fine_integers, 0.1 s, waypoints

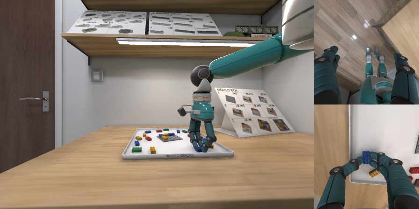R 298 -423 21, 1 -1 -100, 85 -53 1, 12, tips 0 -15 145, 12 13 147, -12 13 147. L 470 156 219, 0 0 -100, 0 -100 0, 126, tips 0 75 145, 12 -74 147, -12 -74 147. Base. Head -46 0. Camera 158 -65 161, 70 -72 0, -72 -70 0
29780,-42284,2124,27375,15170,72,1171,0,-1540,14522,1151,1345,14676,-1152,1338,14652,47003,15564,21921,31412,8,3,12610,0,7514,14544,1151,-7406,14654,-1152,-7406,14654,0,0,0,-8002,-14

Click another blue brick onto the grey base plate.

29789,-42279,2899,27339,15192,111,0,0,-842,14262,1152,831,14492,-1152,831,14468,47008,15557,22009,31408,14,-1,12610,0,7514,14544,1151,-7406,14654,-1152,-7406,14654,-13,28,-3,-7981,-13
